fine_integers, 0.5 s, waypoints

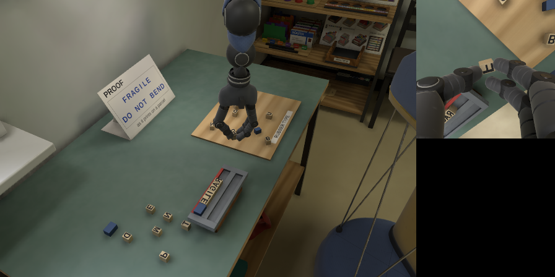R 621 -180 118, 5 3 -100, -100 -4 -6, 9, tips 0 -16 176, 15 20 179, -15 11 175. Camera 783 595 797, -7 -75 -66, -99 14 -4
62079,-17998,11822,-22236,21336,-290,908,0,-1622,17560,1517,2008,17874,-1517,1063,17531

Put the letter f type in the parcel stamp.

64743,-13340,11822,-29011,9103,126,0,0,-822,17360,1517,508,17374,-1517,1148,17487
